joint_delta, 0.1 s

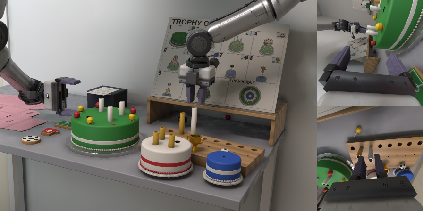R joints -51 48 -47 125 -20 -63 -67, -58 -245 147, 5 -4 -100, -67 -74 0, 25. L joints -2 21 -40 68 103 -96 -37, 149 96 110, -64 -77 0, 0 0 -100, 94. Torso joints 608. Base. Camera -1219 235 465, 92 -29 -26, -29 -96 4

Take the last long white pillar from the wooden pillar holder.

R501499500500500498499503 B500500500
